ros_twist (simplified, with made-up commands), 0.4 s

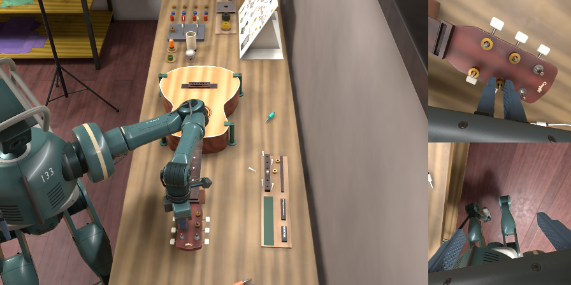R 324 -140 1132, 0 0 -100, 0 -100 0, 110. L 338 362 907, 0 0 -100, 96 -28 0, 13. Base. Camera 1218 15 2132, -64 34 -69, 48 88 -2

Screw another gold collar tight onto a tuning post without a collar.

right_twist: {linear: {x: 0.000, y: 0.000, z: 0.000}, angular: {x: 0.00, y: 0.00, z: 0.00}}
right_gripper: {position: 0.110}
left_twist: {linear: {x: 0.000, y: 0.000, z: 0.000}, angular: {x: 0.00, y: 0.01, z: -1.57}}
left_gripper: {position: 0.008}
cmd_vel: {linear: {x: 0.000, y: 0.000}, angular: {z: 0.000}}
